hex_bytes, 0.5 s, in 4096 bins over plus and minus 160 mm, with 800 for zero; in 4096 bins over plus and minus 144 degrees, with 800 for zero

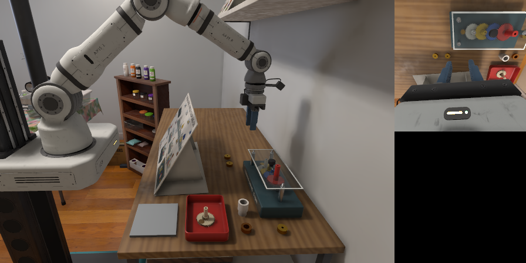R 198 305 789, 0 100 0, 10 0 -99, 38. Base. Camera 1324, 0 39 92, 100 -1 0

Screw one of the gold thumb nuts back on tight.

67E37EB2D7FD80082CA82800800800
